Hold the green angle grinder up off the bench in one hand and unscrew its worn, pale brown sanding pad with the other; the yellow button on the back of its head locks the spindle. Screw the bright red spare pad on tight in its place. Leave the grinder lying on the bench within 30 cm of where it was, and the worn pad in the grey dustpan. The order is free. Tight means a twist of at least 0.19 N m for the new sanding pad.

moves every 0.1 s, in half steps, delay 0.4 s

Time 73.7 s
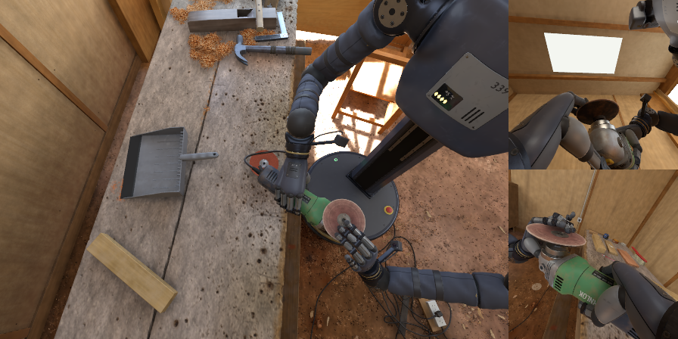C568 R526665295516593466464473411031t525523622i520575625m504564624r488565621l473570609e547661403 L549652276429481568499597525095t510525617i522410628m504419627r487417622l464379588e648649242

R502486504492512497500r500499500 L512500514506466499500t508472510i500509501
R500486503494510495500r500505502 L509502512506474499500t512473509
R500486503494508495500 L507502510t516472510r500509498
Lt519473510
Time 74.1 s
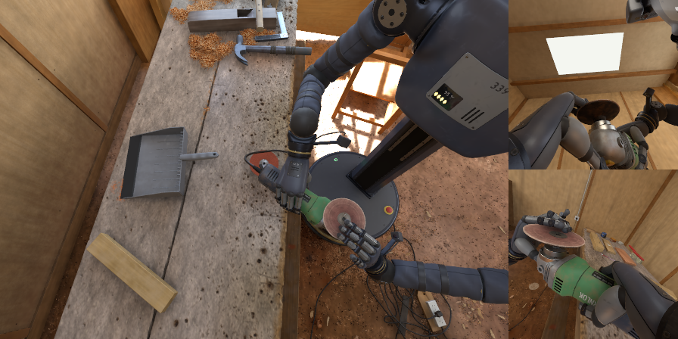C568 R527665295514593465460473412032t524522622i520574625m504564624r488564620l473570609e549662403 L550652277420482557497597525093t509524617i522412629m504420627r487417622l464379588e654650244

Rr500499500 Lt519475509
hold
Lt511489505i500505500m500485500r500486500
Rr500502500 Lt518487506i502480495m500474500r500477499
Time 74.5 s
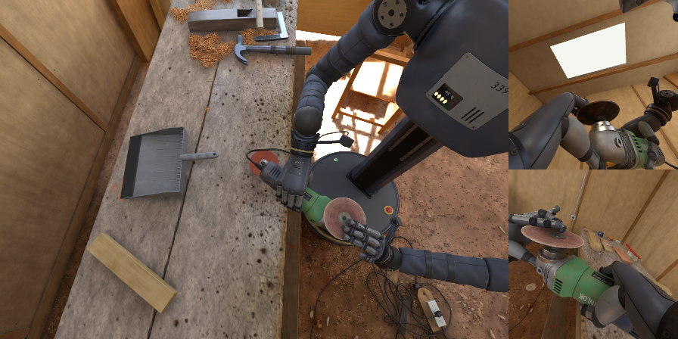C568 R527665296513593465457473414032t523521622i520573625m504563624r488566621l473570609e551663404 L551652278411483542493597524092t508524617i523413629m504421627r487418622l464379588e660653248

Lt525486506i502480495m501474500r501475497
Lt531486504i500481494m500474496r500481497
Rr500496499 Lt522488502i500481491m500489498r500491499
Rr500493498l501499500 Lt498504499i499481490m499497499r499496501
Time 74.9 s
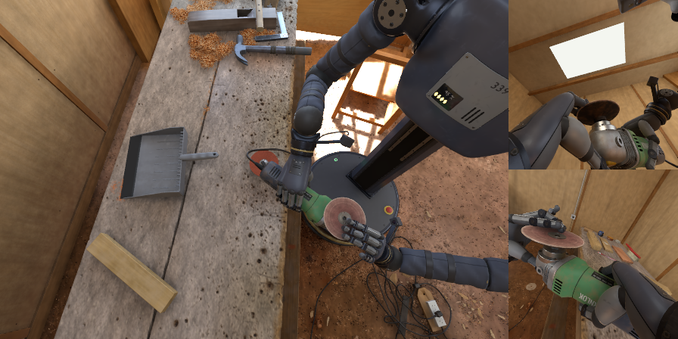C568 R527665296512593465457473414032t523521622i520573625m504563624r488565621l473570609e551663404 L551653277411484542493597524095t510523618i523411629m504415627r487413622l464379588e660653248

Rr500495499 Lt487512497i500482489r500501502
Rt499550475r500504501 Lt486512497i501484488m500503500r500501501
Rl501497500 Lt492507497i501491493
L502498501i501496496
